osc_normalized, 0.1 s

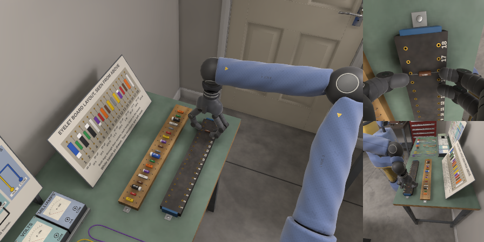R 516 -701 883, -3 21 -98, -99 11 6, 48, tips 0 -36 159, 15 35 160, -15 34 160. Base. Camera 232 147 1945, 28 -60 -75, -91 -42 0

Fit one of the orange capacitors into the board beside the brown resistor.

[0.025, -0.009, 0.048, 0.000, 0.000, 0.000, 0.37, 0.000, 0.000, 0.000, 0.000, 0.000, 0.000, 0.000, 0.000, 0.000, 0.000, 0.000, 0.000]
